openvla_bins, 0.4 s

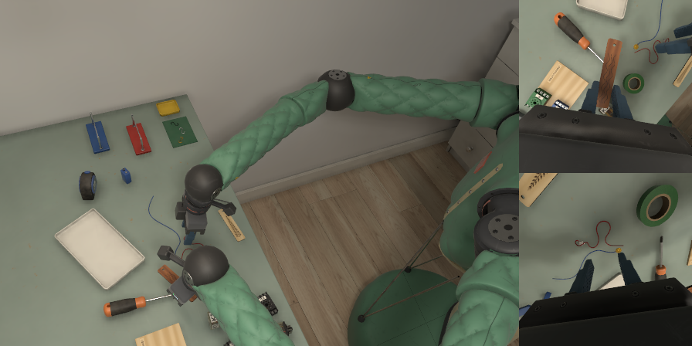R -191 157 1280, -29 64 71, 18 76 -62, 45. L -172 267 1126, -32 39 86, 66 -56 50, 24. Camera 1988, 8 -62 -78

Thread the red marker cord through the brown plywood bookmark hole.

121 146 140 126 71 103 104 128 128 128 128 128 128 42
